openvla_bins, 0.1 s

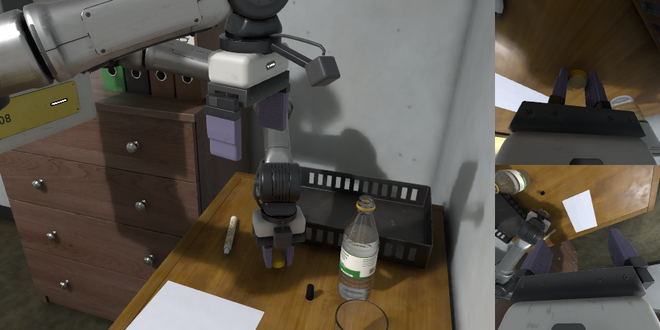R 4 -41 529, 1 89 46, -55 39 -74, 94. L 61 186 871, 1 89 46, 99 -8 13, 30. Base. Camera 602, -1 -89 -46

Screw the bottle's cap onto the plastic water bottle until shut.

128 128 128 128 128 128 255 128 119 123 128 108 117 0 128 128 128
